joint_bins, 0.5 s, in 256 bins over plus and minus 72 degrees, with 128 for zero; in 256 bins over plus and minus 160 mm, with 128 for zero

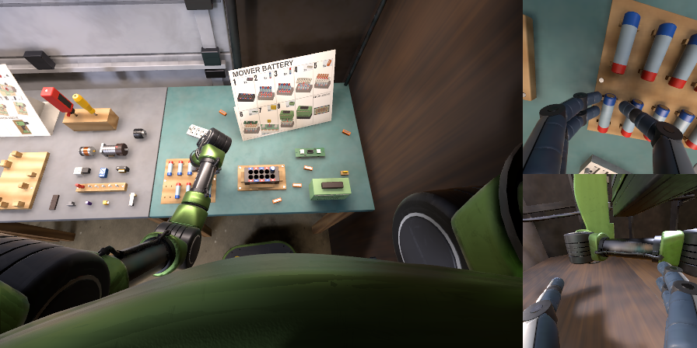R joints 0 -60 99 2 109 0, 0 -227 1275, -13 -2 99, -99 3 -13, 126, tips 0 -75 146, 12 74 147, -12 74 147. L joints -18 8 76 -38 -97 -69, 485 163 891, 2 0 -100, -5 100 0, 24, tips 0 21 145, 12 -20 146, -12 -21 147. Torso joints 814. Base. Head -7 68. Camera 87 -7 1794, 37 -4 -93, -12 -99 0

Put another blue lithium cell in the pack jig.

128 128 128 128 128 128 255 128 128 128 128 128 128 128 128 128 137 125 139 144 113 162 50 128 128 128 128 127 129 128 128 128 128 128 128 128 128 128
